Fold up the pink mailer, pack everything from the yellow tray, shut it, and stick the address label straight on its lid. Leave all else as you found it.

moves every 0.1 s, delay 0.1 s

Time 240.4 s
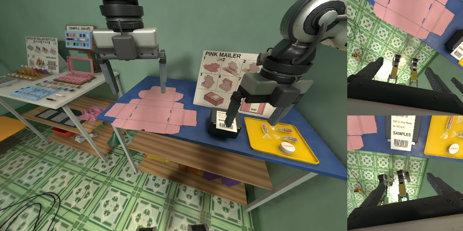C540 R548559305500600500600500505110e612516274 L475541316500600500600500505110e411498285 E497540

hold
R500498500 L500498500
R500493500e500493500 L500493500e500493500
R500486500e500486500 L500486500e500486500
R500480500e500481500 L500480500e500480500
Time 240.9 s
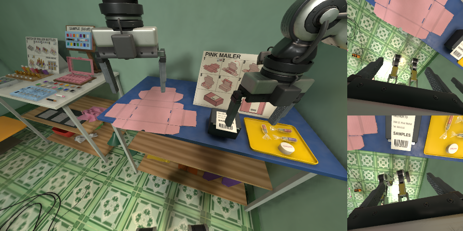C540 R548558305500600500600500505110e612517274 L475540316500600500600500505110e411499285 E497540

R500476500e500478500 L500476500e501478500
R500475500e499477500 L500474500e501477500
R500476500e500477500 L500476500e501478500
R500478500e500478500 L500478500e500478500
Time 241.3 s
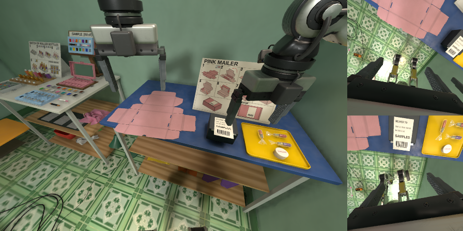C540 R548557305500600500600500505110e612517274 L475539317500600500600500505110e412498285 E497540

R500479500e500479500 L500479500e500478500
R500480500e500479500 L500480500e500479500
R500480500e500479500 L500480500e500480500
R500480500e500480500 L500480500e500480500
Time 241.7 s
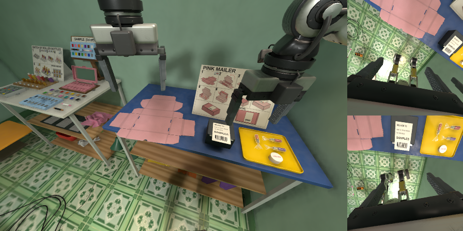C540 R548557305500600500600500505110e611517274 L475539316500600500600500505110e412498284 E497540

R500480500e500480500 L500481500e500480500
R500480500e500480500 L500481500e500480500
R500480500e500480500 L500480500e500480500
R500480500e500480500 L500479500e500480500
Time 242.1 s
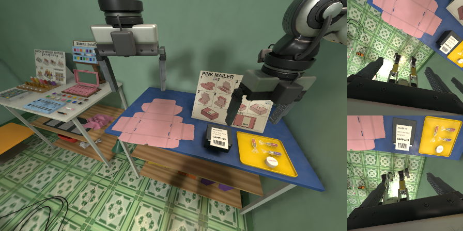C540 R548557305500600500600500505110e611517274 L475539316500600500600500505110e412498284 E497540

R500482500e500481500 L500482500e500480500
R500488500e501483500 L500487500e499483501
R500495500
hold
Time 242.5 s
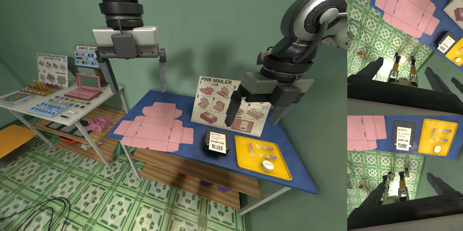C540 R548559305500600500600500505110e612517274 L475541317500600500600500505110e411498285 E497540

hold
hold
hold
R490510500492513507500 L496506502502504500500
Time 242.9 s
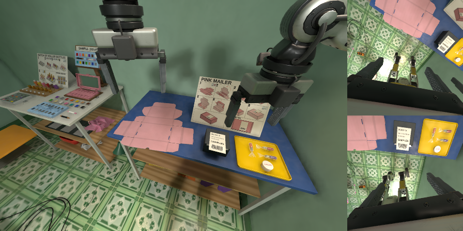C540 R548559305500600500600500505110e612516274 L475541317500600500600500505110e411498285 E497540

R480521501485527514500 L492513504504507500500
R477525504481534516500 L489517505505509500500
R477523506480535515500 L489517503505509500500
R478522508480536513500e501513503 L490517502505510500500
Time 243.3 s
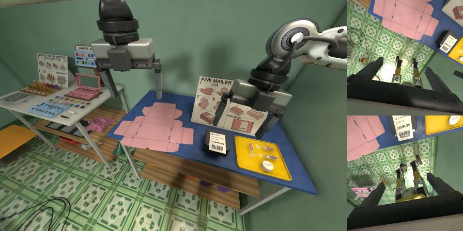C540 R540567306478596483593515465110e612521276 L471546318500600506600500494110e408500284 E497540

R480521512480537512500e502512501 L490518502504510500500
R482520516480539511500 L490519502504510500500
R484521520479540510500 L490519502505511500500
R486521524479540509500 L490520501505511499500
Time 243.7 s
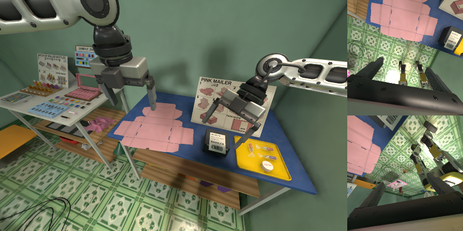C540 R531577312450583475556509418110e612527277 L467554319502599512598501479110e401505283 E497540

R488522527478541509460 L491520500505511499460
R490522531478542509460e500512501 L493521500505511500460
R493523534478542508460e500511501 L494521500506511500460
R495524536478542508460e499512501 L495521500505510499460
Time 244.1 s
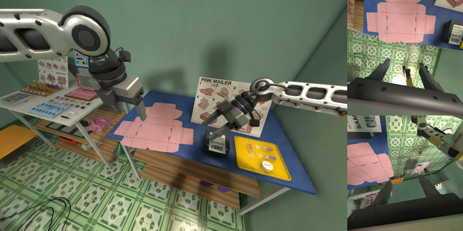C540 R526586324428568488499482402057e612534277 L464564319505598520593503463068e395511281 E497540

R497525537478543509460e499513501 L495521501505509498460
R498524539479543511470e498512502 L497520503505507498462
R498524539479543512500e495510506 L498519504505505499500
R496522539479543514500 L499519506504504499500
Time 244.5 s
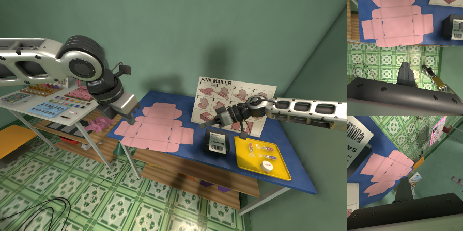C540 R525597340420558516449448431000e612539278 L462572320510596526588504452000e390517279 E497540

R494518537480543516500 L500519508504502498500e496508499
R491514534481542519500 L500518511504500498500
R488509530482541522500 L500518512504498498500
R485504525482540524500 L500518514503497498500
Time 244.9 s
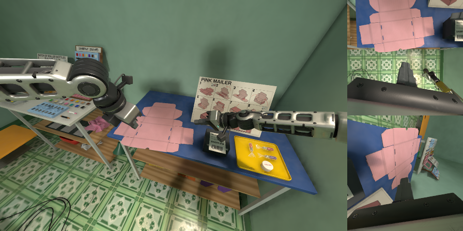C540 R522604356427548549441420489000e608544282 L462580324513594531587505451000e389520279 E497540

R483499520482539526500 L501518515503496498500
R485495515482537527500 L501518515503495498500
R489494509482536528500 L500518515503495498500
R495493504483536529500 L500517516503495498500
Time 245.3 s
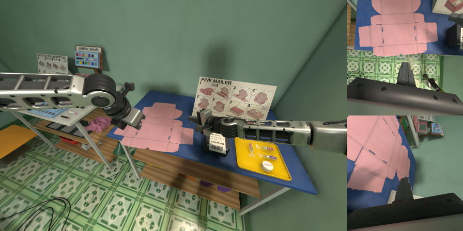C540 R516604364445540574483409537000e602553286 L462588330513592536590504457000e390525281 E497540

R501493500482535528500e490520501 L500517516503494498500
R509494496482534528500e493513500 L500517515503494498500
R516496492482534527500 L499517515502493498500
R524500487481534526500 L500517515502494498500
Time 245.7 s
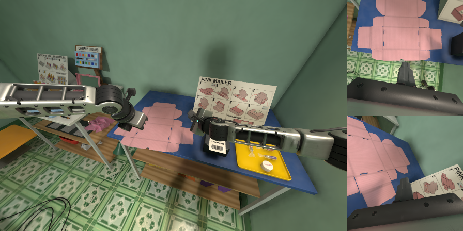C540 R518601363470544585544427553000e599561286 L462596337513590541594503465000e392529283 E497540

R530503483480534525500 L500517514502494498500
R536507479480534523500 L500517513503494499500e505507505
R539510473480534522500 L499517513503494499500
R544513467480533520500e518497482 L500517512502494498500
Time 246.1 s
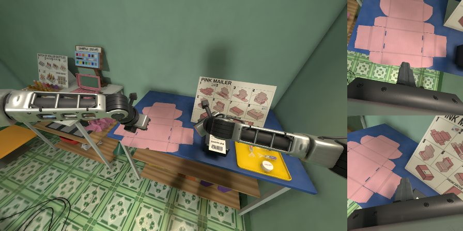C540 R531603355492562578587466535000e600565282 L462603343511589545596502474000e394533286 E497540

R546515462480533518500e521493479 L500516512502494498500
R547517457480533516500 L500516511502495499500
R544517456481530514500 L500516510502496499500
R528511471488519508500 L500510506502497499500
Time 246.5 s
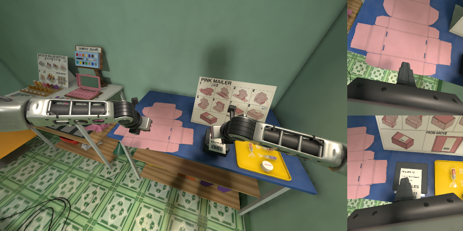C540 R551610338506582557600496494000e609564273 L462610348509587548598500481000e397538288 E497540

R510504489495507503500
R501501499
hold
hold
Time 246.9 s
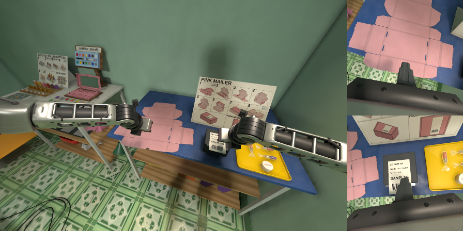C540 R555612333508587549599500483000e613562268 L462612349508586550599500483000e398540289 E497540

hold
B500500503
B501500512
B503500524
L499500500 B504500538
